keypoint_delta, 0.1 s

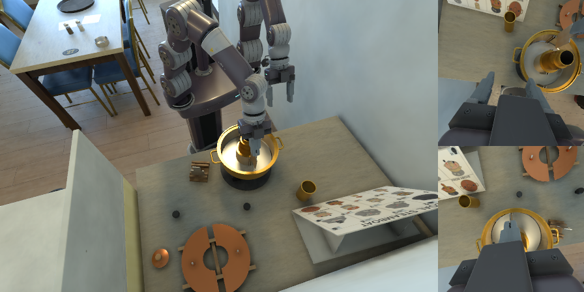R 91 624 397, 8 94 -33, -97 0 -23, 2. L 200 592 598, 11 89 -45, -97 -1 -25, 70. Base. Camera 877, -4 83 56, 100 5 0

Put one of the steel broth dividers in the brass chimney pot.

R501504503495498496504498498 L500500500 B500500500
